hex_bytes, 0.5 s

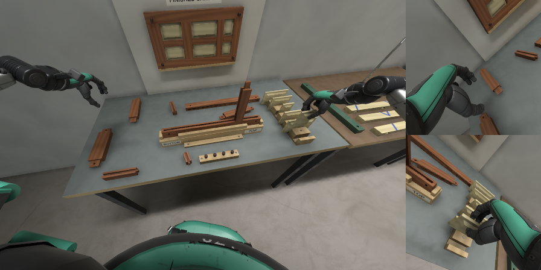R 439 395 423, 0 100 1, -18 -1 98, 11, tips 18 36 124, 23 64 124, 5 62 123, -10 40 66, -22 39 60. L -422 324 462, 0 98 18, 1 18 -98, 56, tips 15 -11 125, 23 -82 125, 6 -82 125, -10 -40 66, -21 -39 60. Base. Head 10 46. Camera 1318, -1 78 63, 100 2 0

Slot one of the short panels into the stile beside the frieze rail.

D29A876497B183A808FFF8008008008008008008008008008008008008008008008008008008008008006BD800800800800800800800800800800800800800800800800800800800800
